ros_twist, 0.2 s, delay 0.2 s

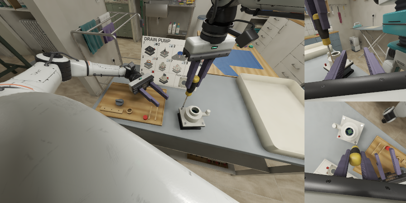R 477 63 249, 0 0 -100, -70 71 0, 29. L 401 156 164, -26 -96 -5, -96 26 0, 50. Base. Head 32 52. Camera 133 40 527, 52 32 -79, 53 -85 0

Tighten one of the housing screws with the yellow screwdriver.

right_twist: {linear: {x: 0.006, y: 0.004, z: 0.001}, angular: {x: -0.02, y: 0.03, z: 2.18}}
right_gripper: {position: 0.019}
left_twist: {linear: {x: 0.000, y: 0.000, z: 0.000}, angular: {x: 0.00, y: 0.00, z: 0.00}}
left_gripper: {position: 0.050}
cmd_vel: {linear: {x: 0.000, y: 0.000}, angular: {z: 0.00}}
head: {pan: 0.00, tilt: 0.00}
